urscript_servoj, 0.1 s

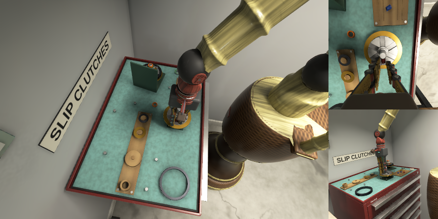R joints -30 8 28 105 0 38 111, 457 249 74, 0 0 -100, -99 -17 0, 18. Torso joints 307. Camera 452 542 609, 11 -51 -85, -94 -33 8
servoj([-0.5272, 0.1470, 0.4916, 1.8330, -0.0016, 0.6665, 1.9292])
rq_move(220)
set_torso([0.307])

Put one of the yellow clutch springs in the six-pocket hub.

servoj([-0.5254, 0.1320, 0.4802, 1.8353, -0.0013, 0.6901, 1.9272])
